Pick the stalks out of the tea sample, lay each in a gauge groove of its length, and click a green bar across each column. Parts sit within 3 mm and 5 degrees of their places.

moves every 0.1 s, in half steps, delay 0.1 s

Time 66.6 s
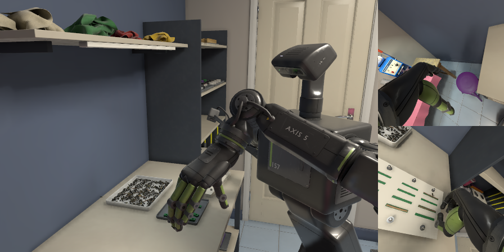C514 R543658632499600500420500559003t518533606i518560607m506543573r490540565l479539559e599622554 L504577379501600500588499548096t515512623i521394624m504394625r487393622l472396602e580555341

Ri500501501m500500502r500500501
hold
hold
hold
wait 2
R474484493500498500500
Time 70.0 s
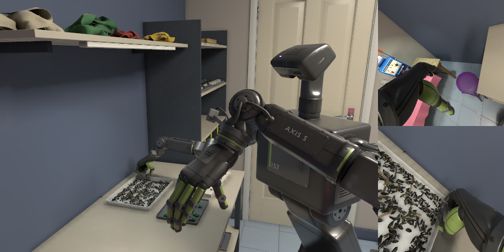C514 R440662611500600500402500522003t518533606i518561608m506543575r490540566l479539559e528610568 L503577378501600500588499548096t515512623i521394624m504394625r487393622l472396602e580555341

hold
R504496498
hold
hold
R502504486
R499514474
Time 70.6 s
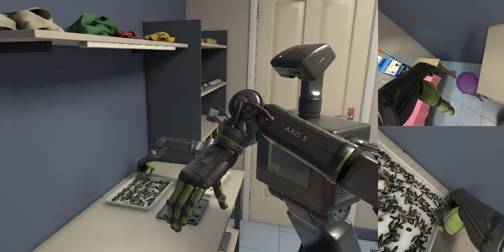C514 R441662611500600500402500522003t518533606i518561608m506543575r490540566l479539559e529610568 L503577379501600500588499548096t515512623i521394624m504394625r487393622l472396602e580555341

R499522474
R499522482
R500518490
R502512494
R502506498
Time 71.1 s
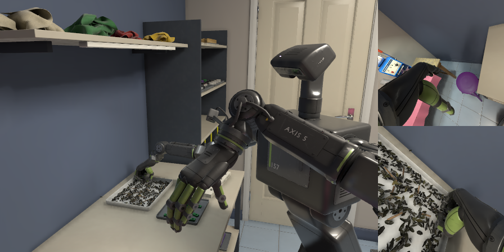C514 R440667606500600500402500522003t518533606i518561608m506543575r490540566l479539559e529614566 L503577378501600500588499548096t515512623i521394624m504394625r487393622l472396602e580555341

R504502498
hold
Rt500504500i500496500
hold
Rt500504500i501495500
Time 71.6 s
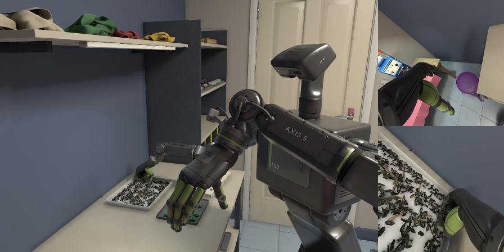C514 R439668606499600500402499522001t518535606i518559608m506543575r490540566l479539559e529614566 L503577379501600500588499548096t515512623i521394624m504394625r487393622l472396602e580555341

Ri501495500
hold
Rt500501500i500495500
Rt500499499i500499499m500501499
Rt500502499i500497499m500500497r500500498l500500498
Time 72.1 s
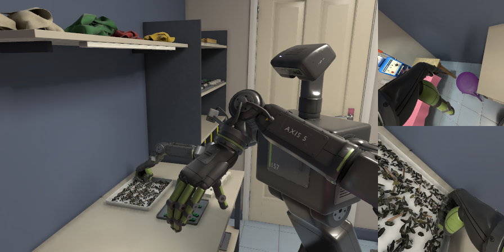C514 R439668606499600500402499522000t518538606i519554608m506543575r490540566l479539559e529614566 L503577378501600500588499548096t515512623i521394624m504394625r487393622l472396602e580555341

R506500500i500497499m500500497r500500497
R506494500m500500497l501500497
R504484500t500502499m500500497r500500497
R502466500t500503499i500497499m500500497r500500497l501501498
R502452500m500500497l500500498
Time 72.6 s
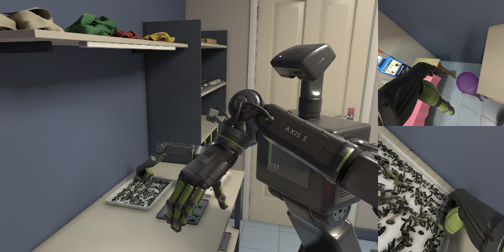C514 R440667606500600500402500522000t518538606i519553607m506544570r490540562l479540556e530614566 L503577379501600500588499548096t515512623i521394624m504394625r487393622l472396602e580555341

R504464500m500500497r500501498l500500498
Ri501497498m500500497l500501498
R502496498
Rt501504498m500501499r499501498
hold
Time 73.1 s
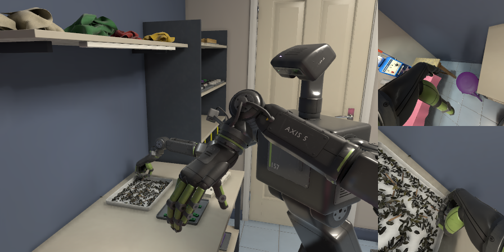C514 R440661606500600500402500522000t518538606i519553608m507544566r491541559l479541553e531612568 L503577378501600500588499548096t515512623i521394624m504394625r487393622l472396602e580555341

hold
hold
hold
hold
hold
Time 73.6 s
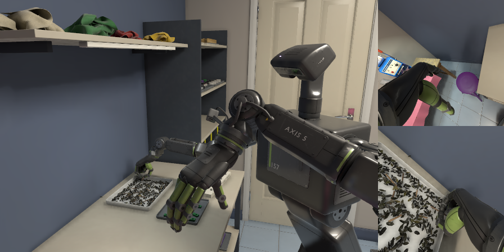C514 R440661606500600500402500522000t518538606i520553608m507544566r490542558l479541553e531612568 L503577379501600500588499548096t515512623i521394624m504394625r487393622l472396602e580555341

hold
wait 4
R522480503
R544466507
R570464510500502500500
R590470513500504500500
